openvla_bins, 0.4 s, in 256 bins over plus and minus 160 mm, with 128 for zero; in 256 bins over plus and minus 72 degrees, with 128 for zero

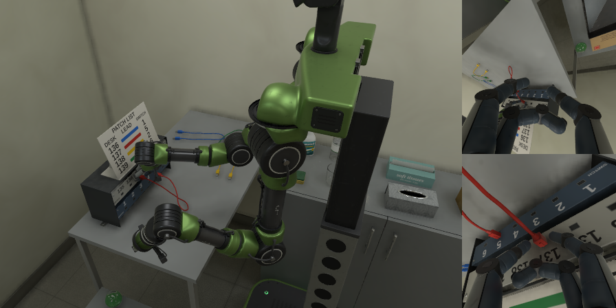R -370 87 1468, -50 47 72, -72 23 -65, 5, tips 0 -21 145, 12 24 147, -12 -21 97. L -254 274 1121, -13 27 95, -83 50 -25, 5, tips 0 21 146, 12 -23 146, -12 22 97. Base. Camera 1998, 0 -80 -60

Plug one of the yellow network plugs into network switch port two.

149 120 119 126 122 131 9 128 128 128 128 128 128 128 128 128 128 128 128 128 128 128 9 128 128 128 128 128 128 128 128 128 128 128 128
